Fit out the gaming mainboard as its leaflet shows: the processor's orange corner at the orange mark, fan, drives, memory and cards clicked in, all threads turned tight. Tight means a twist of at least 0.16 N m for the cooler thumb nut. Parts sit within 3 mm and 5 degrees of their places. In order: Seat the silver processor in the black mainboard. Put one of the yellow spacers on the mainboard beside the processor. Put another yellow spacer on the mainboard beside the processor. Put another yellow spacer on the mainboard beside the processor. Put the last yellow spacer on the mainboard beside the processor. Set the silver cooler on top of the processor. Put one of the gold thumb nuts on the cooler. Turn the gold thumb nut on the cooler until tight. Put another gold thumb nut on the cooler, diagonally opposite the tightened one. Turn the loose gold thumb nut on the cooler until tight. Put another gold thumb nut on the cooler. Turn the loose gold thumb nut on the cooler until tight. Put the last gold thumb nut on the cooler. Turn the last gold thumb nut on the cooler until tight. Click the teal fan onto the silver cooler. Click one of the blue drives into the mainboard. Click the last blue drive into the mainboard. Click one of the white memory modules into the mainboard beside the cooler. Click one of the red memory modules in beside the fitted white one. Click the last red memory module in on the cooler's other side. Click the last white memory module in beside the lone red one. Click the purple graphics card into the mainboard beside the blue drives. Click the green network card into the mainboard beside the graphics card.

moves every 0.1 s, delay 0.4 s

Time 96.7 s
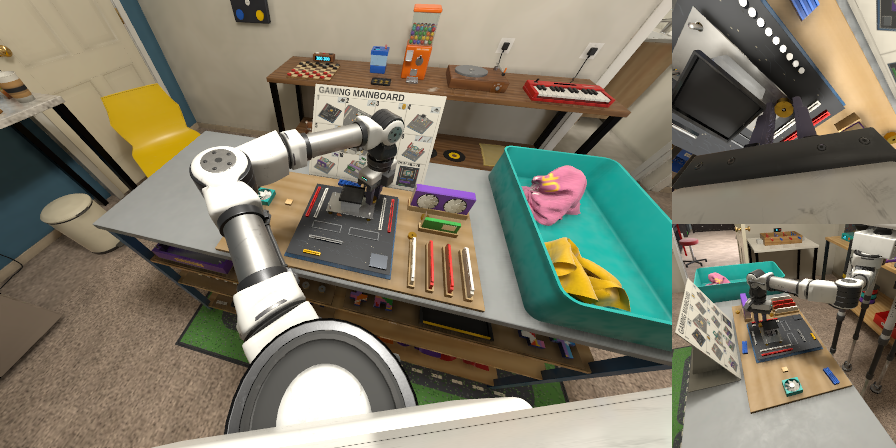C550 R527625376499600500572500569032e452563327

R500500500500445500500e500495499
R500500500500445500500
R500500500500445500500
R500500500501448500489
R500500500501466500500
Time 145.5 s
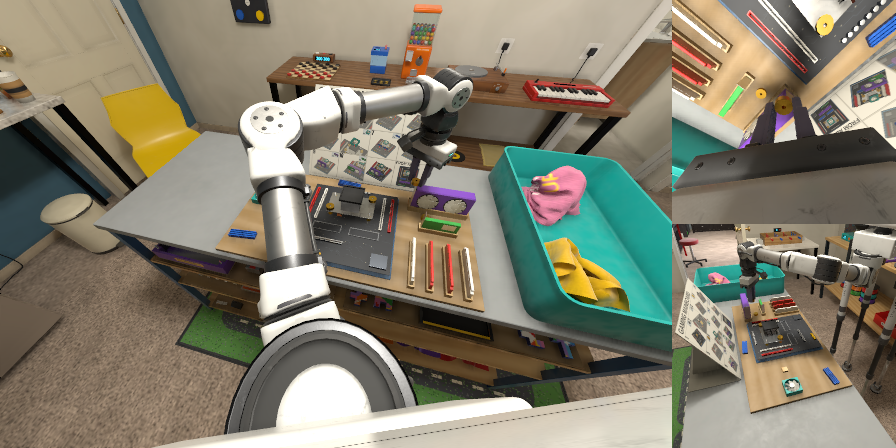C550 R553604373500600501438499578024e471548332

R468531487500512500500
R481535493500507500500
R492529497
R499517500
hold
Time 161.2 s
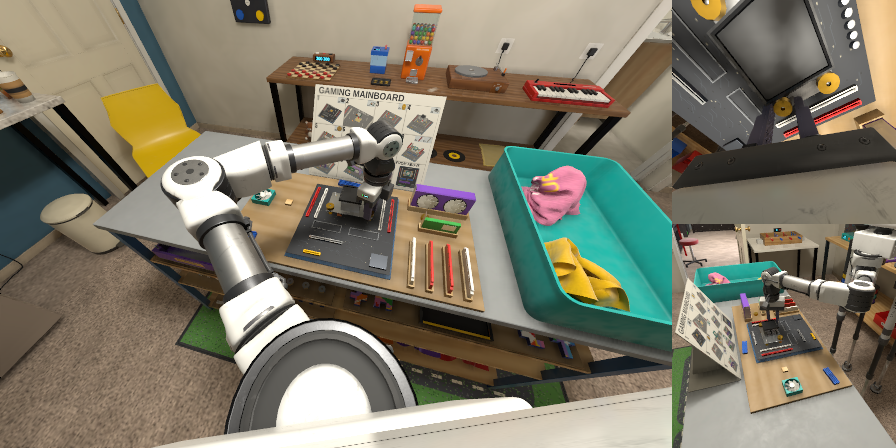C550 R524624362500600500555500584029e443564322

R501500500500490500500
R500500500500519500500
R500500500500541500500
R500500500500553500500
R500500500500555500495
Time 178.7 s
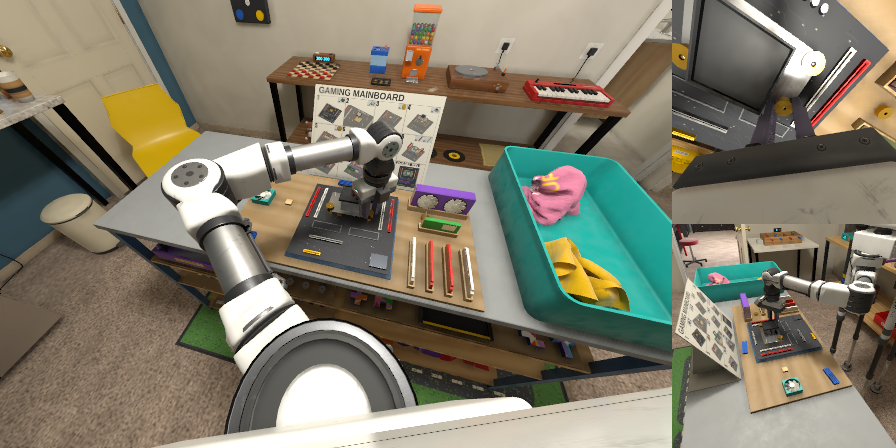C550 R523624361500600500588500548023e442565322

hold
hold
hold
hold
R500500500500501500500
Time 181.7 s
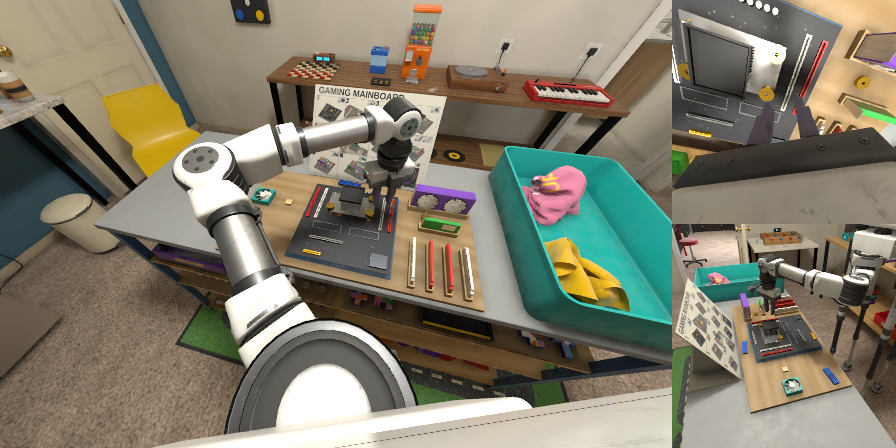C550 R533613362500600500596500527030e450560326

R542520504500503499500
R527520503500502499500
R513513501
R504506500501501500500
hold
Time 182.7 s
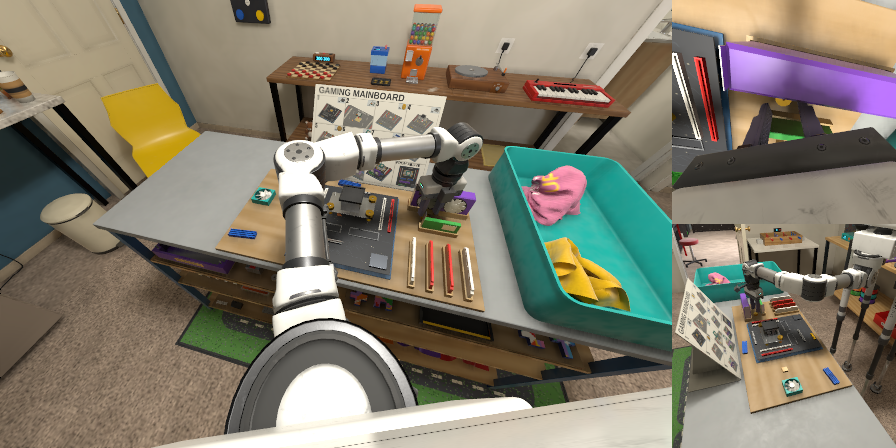C550 R568627365499600500599501516037e482567339

R500508500
R500503500500500500464
hold
hold
hold
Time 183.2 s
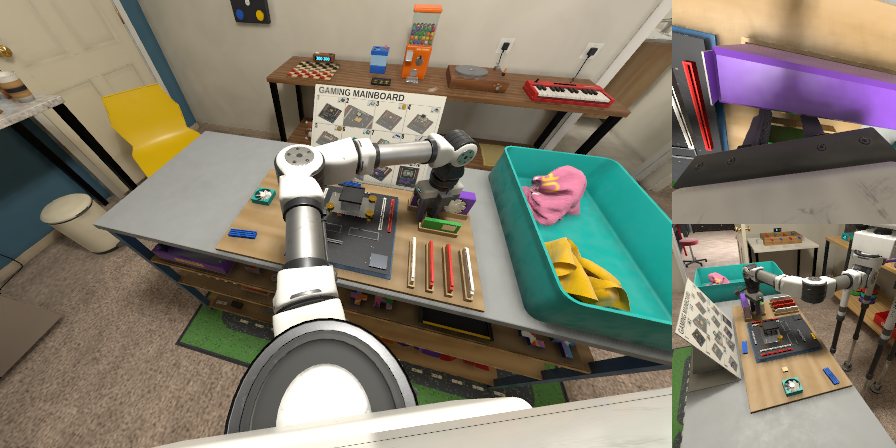C550 R568632365500600500599500516037e482569339

hold
hold
R500498500
R499487500
R498473500500499500500
R491460502500494500500
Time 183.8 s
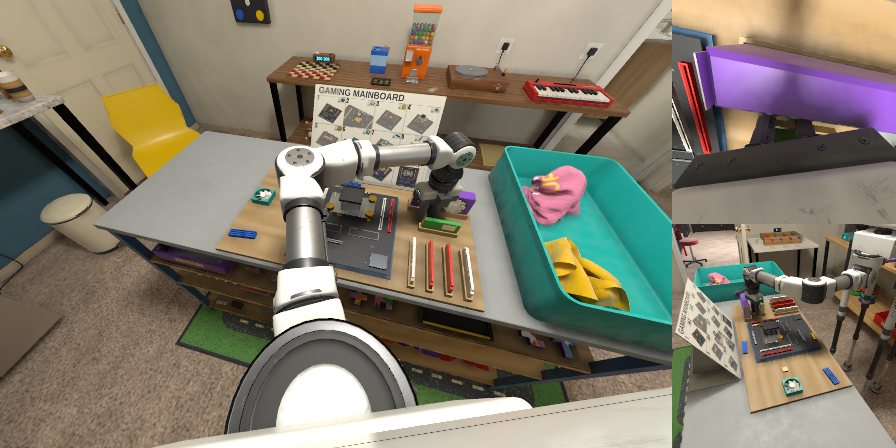C550 R568633365500600500599500516024e482570339

R483454504500488500500
R471457508500480500500
R462465510500474500500
R457475511499470500500
R456482511499469500500
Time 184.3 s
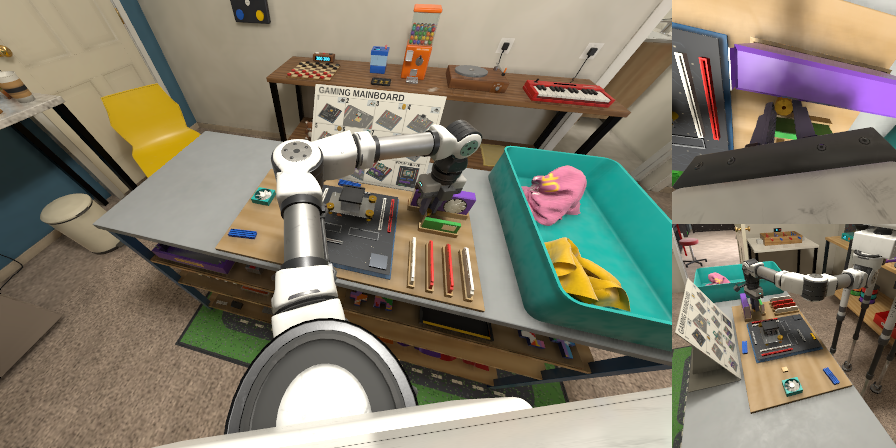C550 R567624365500600500598500519024e480565338

R456487511500469501500e470493487
R456489511500470501500
R456489511500470500500
R456490512500469500500
R457492511500469500500
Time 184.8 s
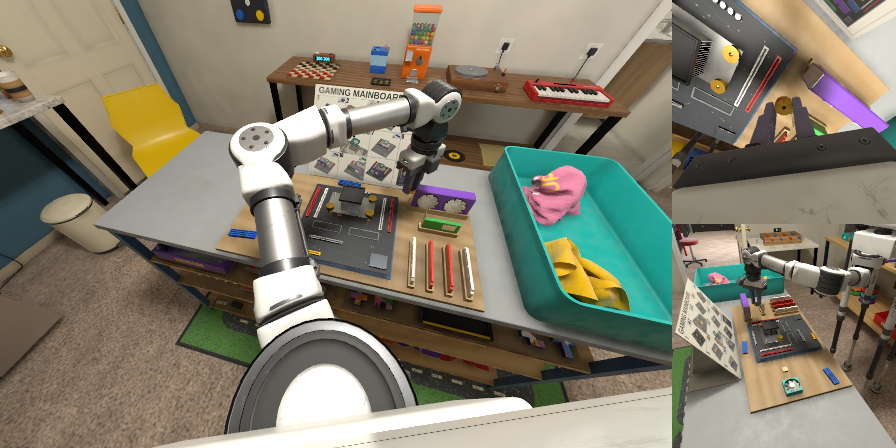C550 R549607370501600500580499560024e466556333

R457495511499469500500
R456497512499469500500
R456499512500469501500
R456503512500470501500
R458509511500471500500
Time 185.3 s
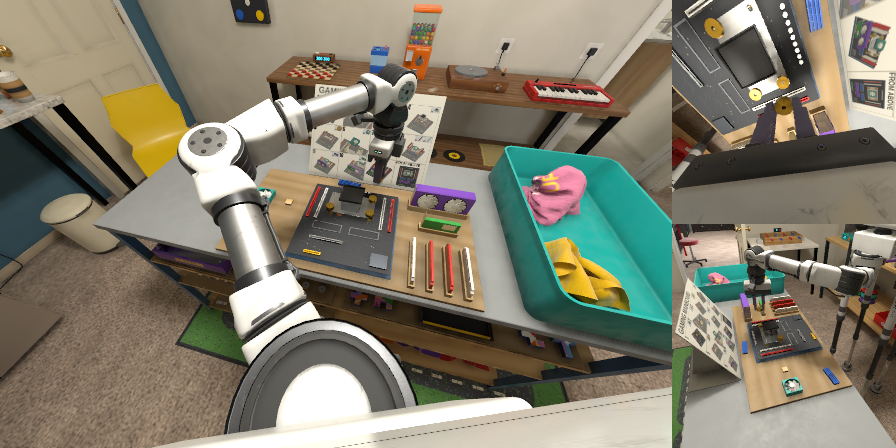C550 R529602376500600500543500590024e452552325

R466525509500476500500
R476539506500483500500
R488541503500491500500
R495532501
R500517500
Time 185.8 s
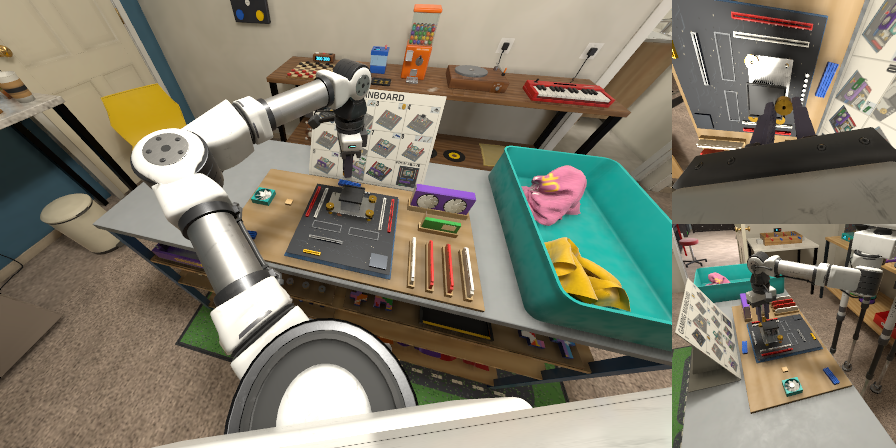C550 R505603382500600500486500599024e442551318

hold
hold
R500500500
hold
R500501500
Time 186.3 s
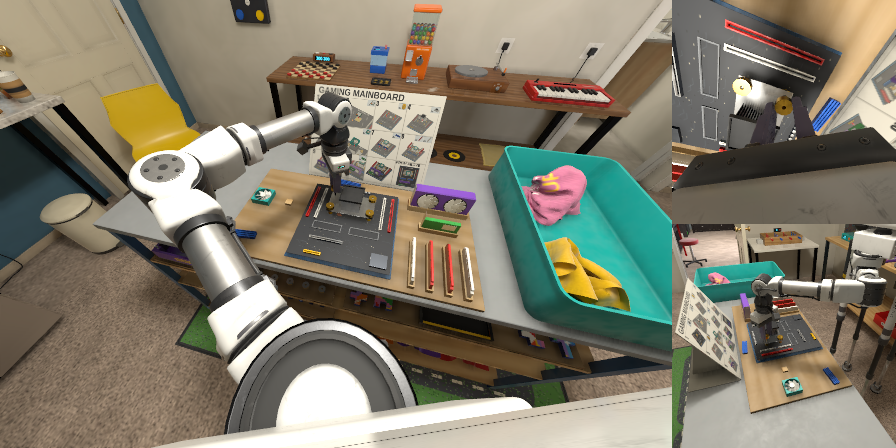C550 R498619384501600500470501595024e438558317

R499502500500500501500
R499503500
R500505500
R500506500
R500506500
R500506500
R500506500
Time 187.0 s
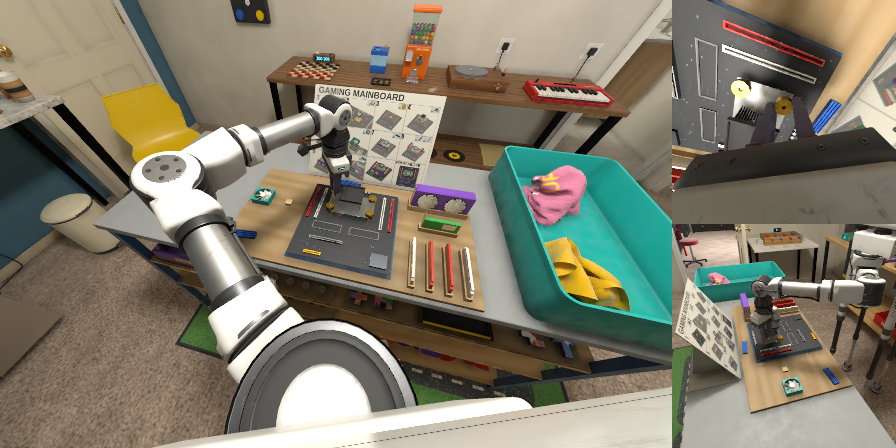C550 R498620384500600500470500595024e438558317

R500505500
hold
hold
R500500500
hold
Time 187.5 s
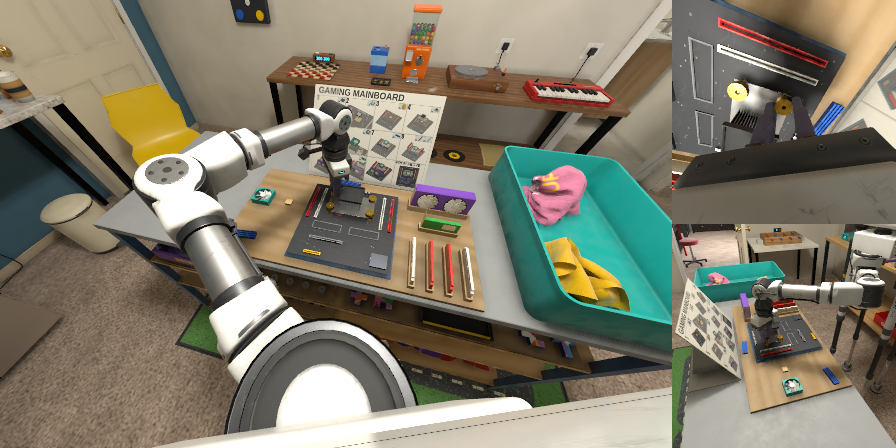C550 R498623384500600500470500595024e438560317

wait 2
R499501500500521500504
R499502500500542500500
R499502500500554500500
R499502500500555500500
R499502500500556500500
R499502500500556500500
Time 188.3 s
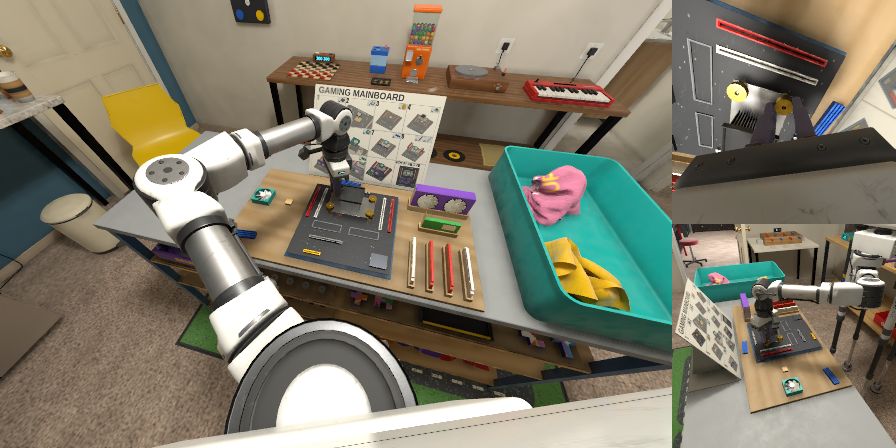C550 R498623384500600500479500598024e438560317

R499502500500555500500
R499502500500552500510
R499502500500534500505
R500500500500511500500
R500500500500481501500
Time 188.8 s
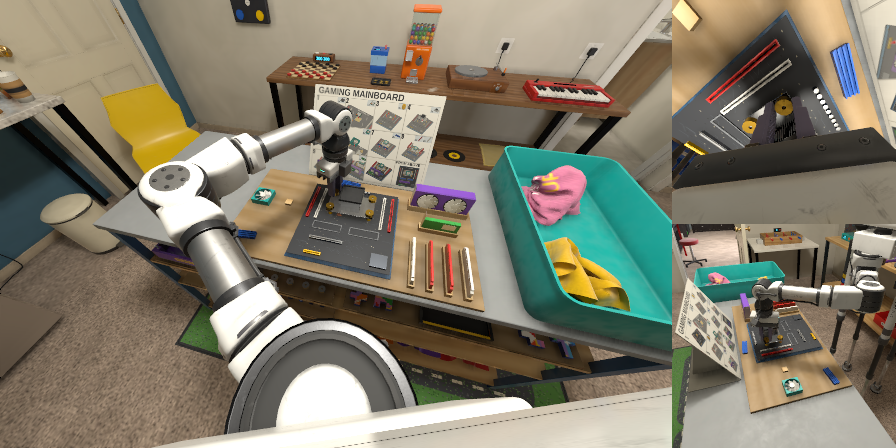C550 R498623384500600500567500574024e437563318

R500500500500459500500
R500500500500447500500
R500500500500445500500
R500500500500445500500
R500500500501445500500
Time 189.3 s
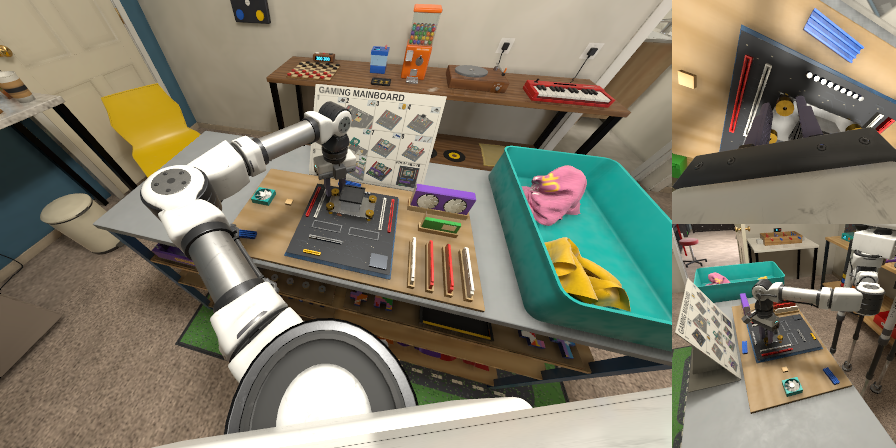C550 R498624384499600500590501543034e437565318

R500500500501445500500
R500500500500448500500
R500503500500466500500
R500505500500486500489
hold
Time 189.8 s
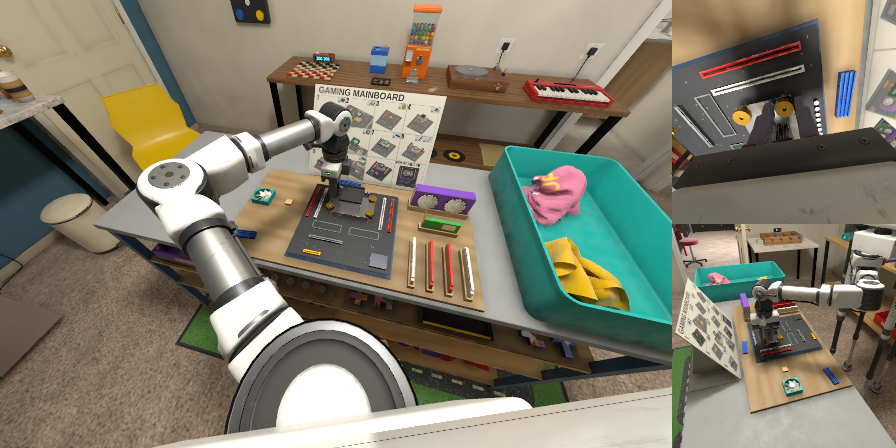C550 R498624384499600500519500598029e437561317

R500501500500504500500
R500500500500521500500
R500500500500541500500
R500500500500553500500
R500500500500555500500
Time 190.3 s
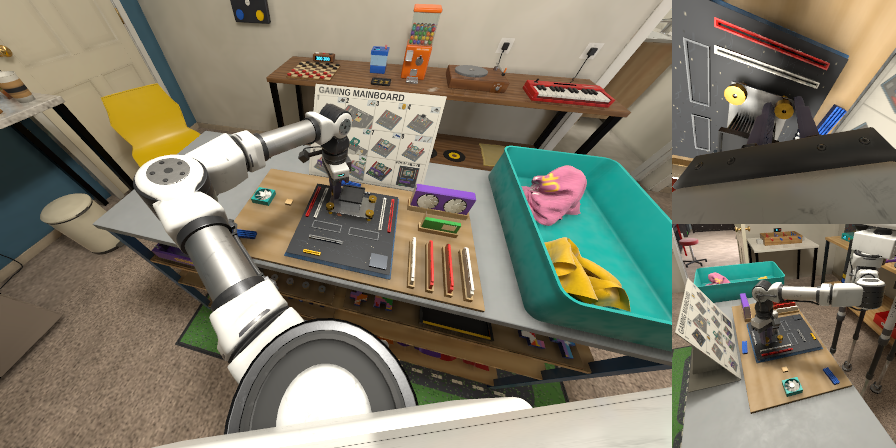C550 R498625384499600500470500595029e438560317

R500500500499555500500
R500500500499555500500
R500500500499555500500
R500500499499552500510
R500500499500534500506
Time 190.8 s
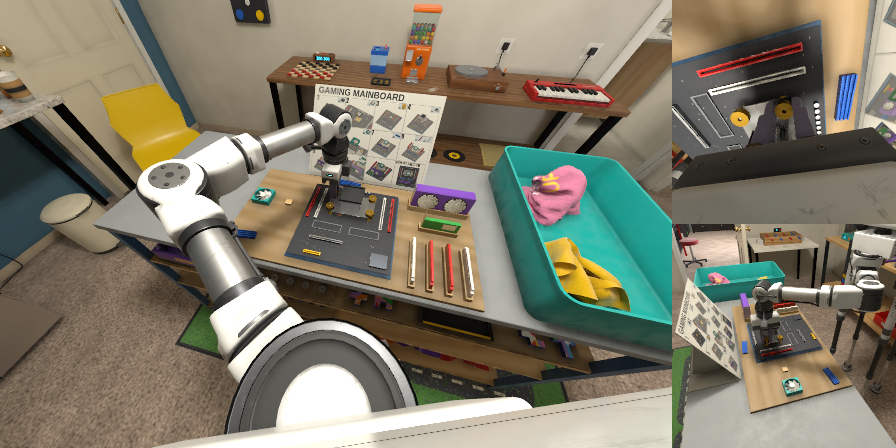C550 R498625384499600500534500594023e437562317

R500500499500511500500
R500500499500481500500
R500500500500459500500
R500500500500447500500
R500500500500445500500
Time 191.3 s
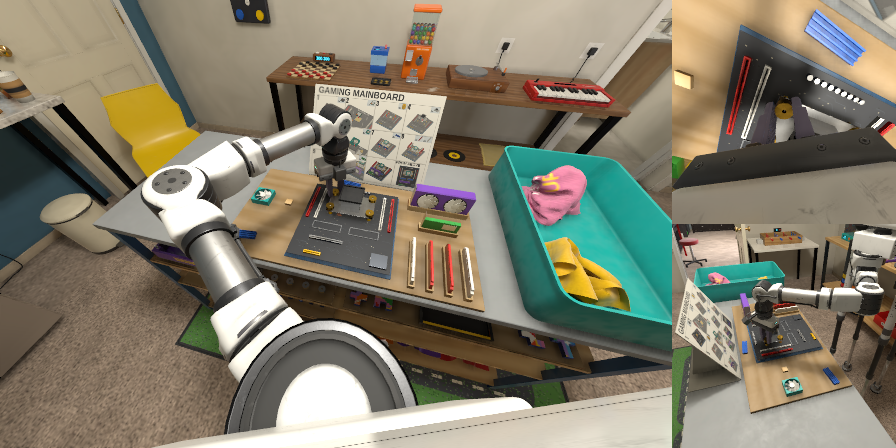C550 R498625384500600500594500535023e437565317

R500500500500445500500
R500500500500445500500
R500500500500444500500
R500500500500448500490e501496500
R500500500500466500500
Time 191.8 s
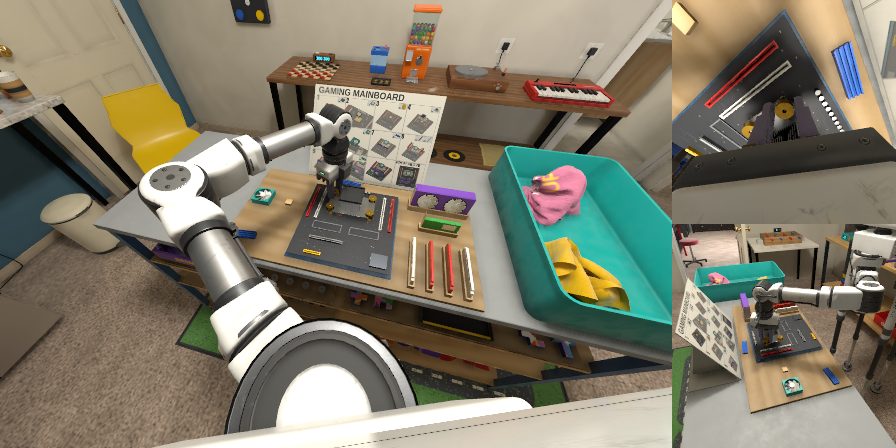C550 R498625384499600500554500584029e437563317

hold
hold
hold
R500500501500500500495
hold
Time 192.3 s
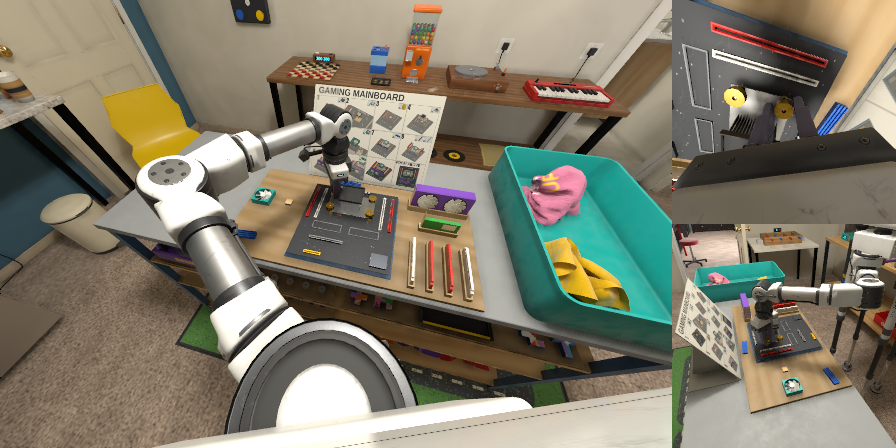C550 R498625384499600500472500596023e438560317

hold
R500500500500521499500
R500500500500543499500
R500500500500555500500
R500500500500555500500
R500500500500555500500
R500500500500555500500
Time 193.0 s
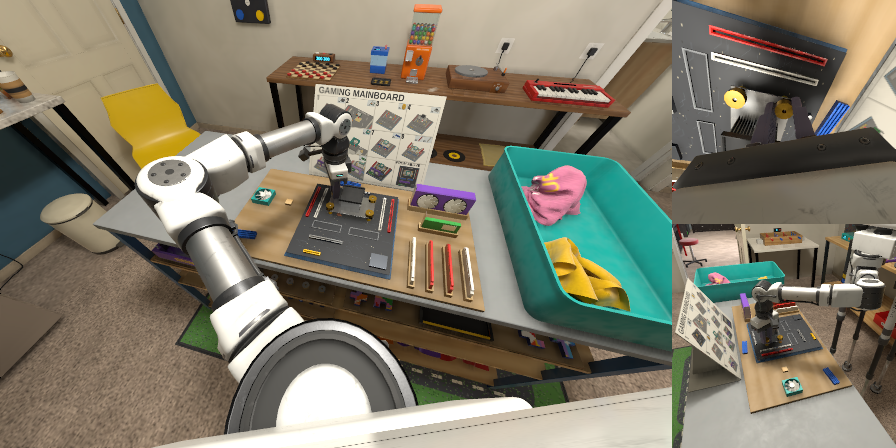C550 R498625384500600500487500599023e438561317

R500500500500555500500
R500500500500552500510
R500500500500534500506
R500500499500511500500
R500500499500481500500
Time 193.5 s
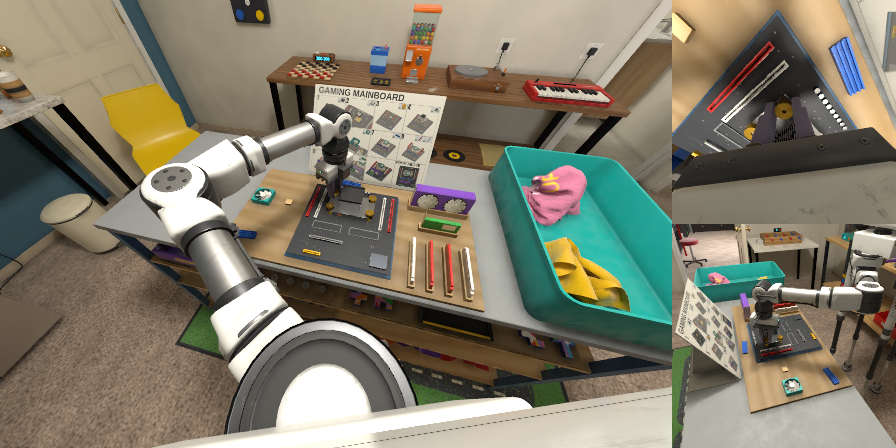C550 R498625384499600500567500574023e437564318

R499500499500459500500
R500499500500447500500
R500500500500445500500
R500500500500445500500
R500500500500445500500
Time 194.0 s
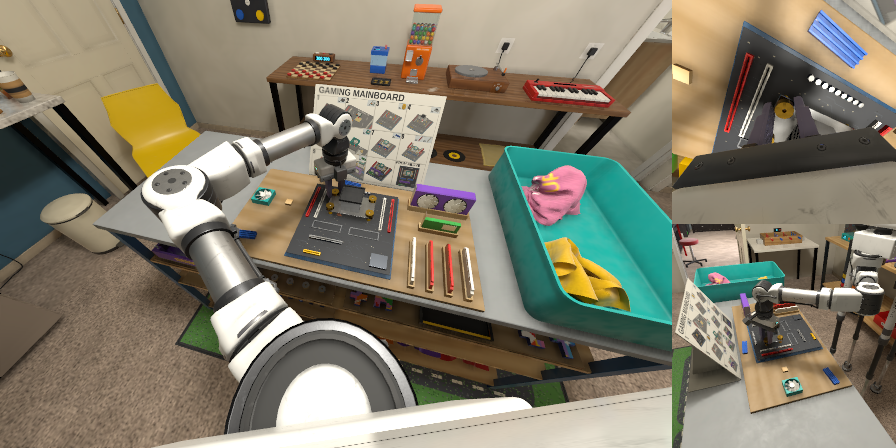C550 R498625384499600500590500543029e437565318

R500500500500445500500
R500500500500448500490
R500500500500466500500
R500500500500489500500
R500500500500519500500
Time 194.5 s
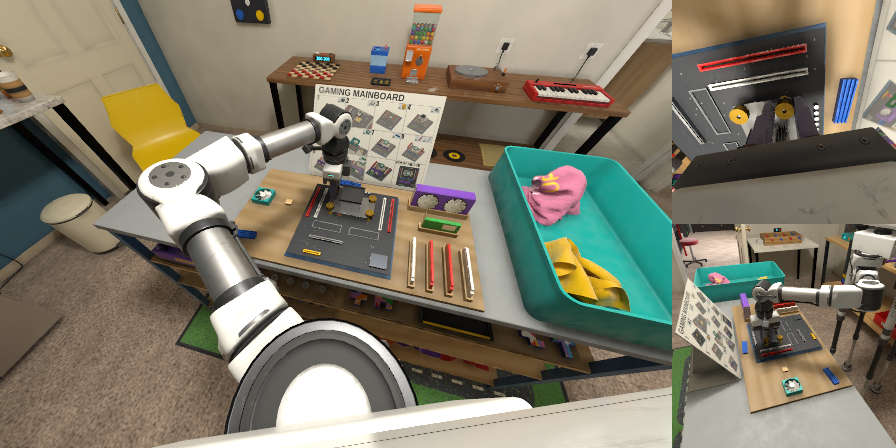C550 R498625384499600500519500598029e437562317

R500500501500541500500
R500500500500553500500
R500500500500555499495
R500500500500555500500
R500500500500555500500
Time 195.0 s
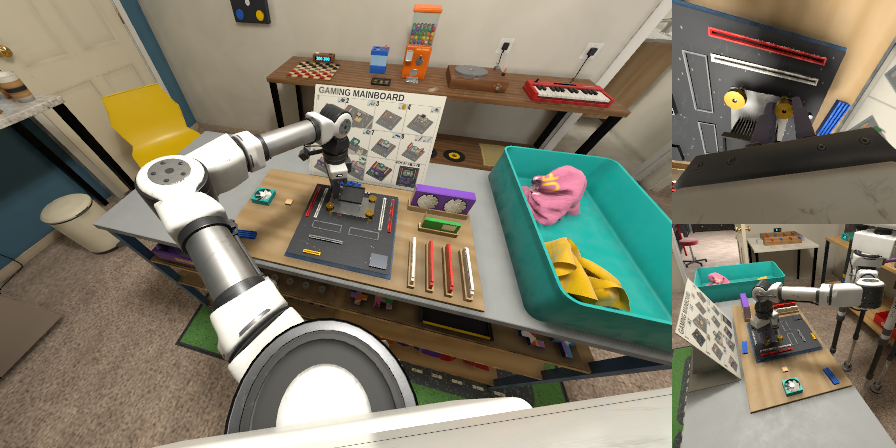C550 R498625384499600500480500598023e438560317

R500500500500555500500
R500500500499552500510
R500500500500534500506
R500499499500511500500
R499499499500481500500
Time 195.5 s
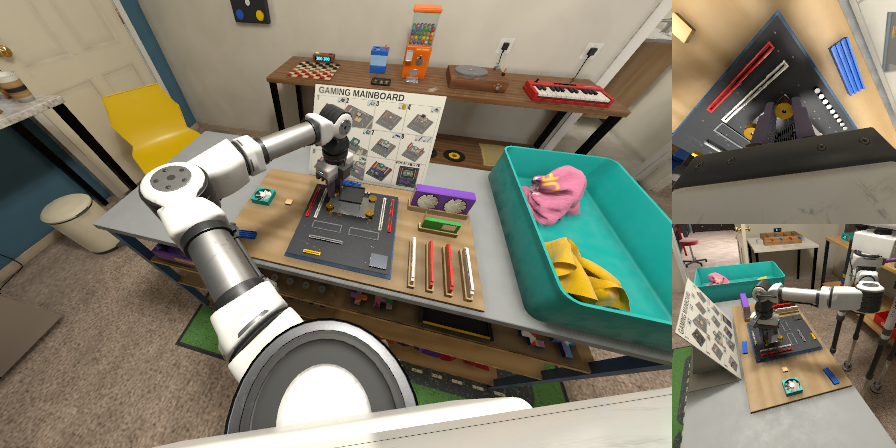C550 R498625384499600500574500567023e437563318

R500500500500459500500
R500501501500447500500
R500500500500445500500e501499501
R500499500500445500500
R500500500500445500500
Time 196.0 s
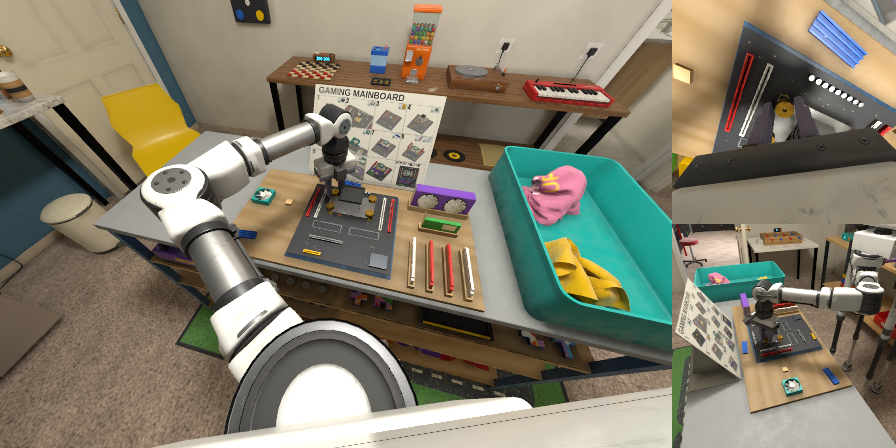C550 R498625384500600500590500543029e437565318

R500500500500445500500
R500500500500448500489
R500500500501466500500
R500500500501489500500
R500500500500519500500
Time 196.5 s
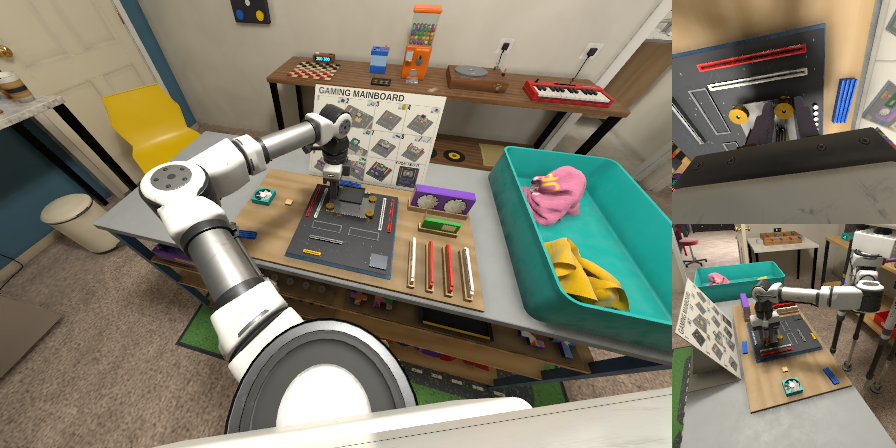C550 R498625384499600500510500600029e437563318

R500500500500541500500
R500500500500553500500
R500500500500555500500
R500500500500555500500
R500500500499555500500
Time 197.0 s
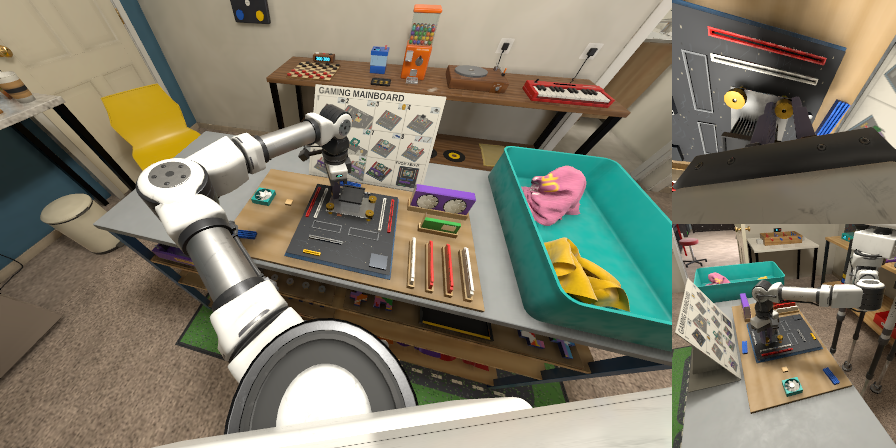C550 R498625384499600500480500598023e437562317

R500500500499556500500
R500500500500552500510
R500500500500534500505
R499500500500510500500
R500500500500481500500
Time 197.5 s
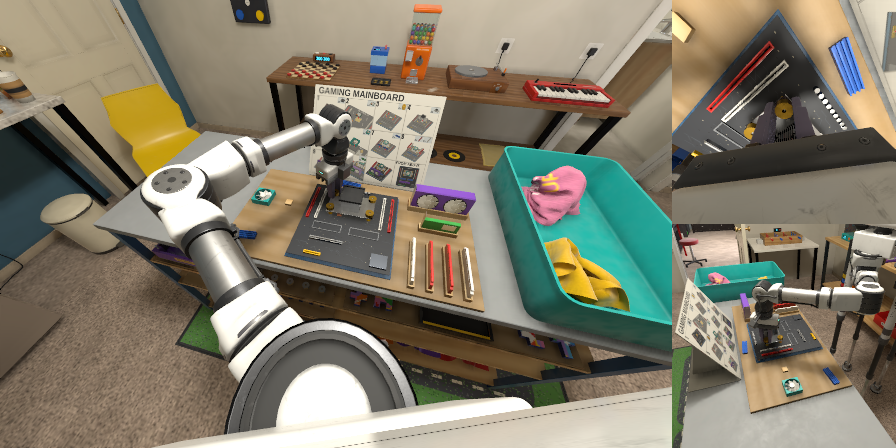C550 R498625384500600500567500574023e437565318

R500500500500459500500
R500500500500447500500
R500500500500445500500
R500500500500445500500
R500499500500445500500
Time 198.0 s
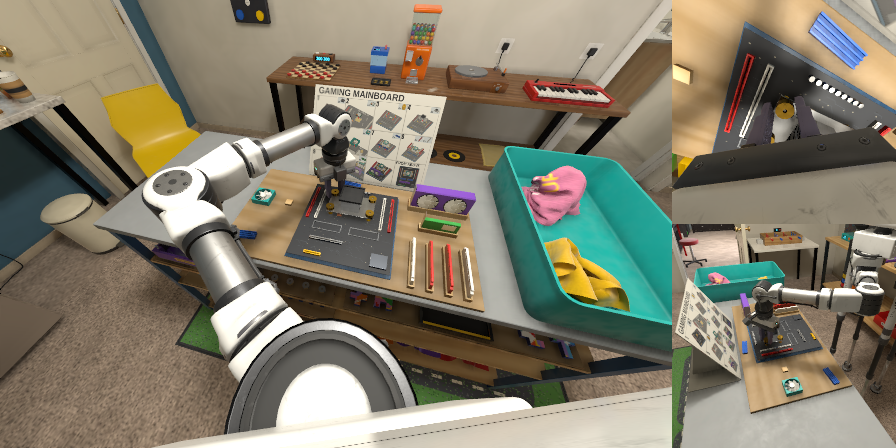C550 R498625384500600500587500550028e437566318

R500500500500445500500
R500500500500448500490
R500500500500466500500
hold
R500500499500498500500
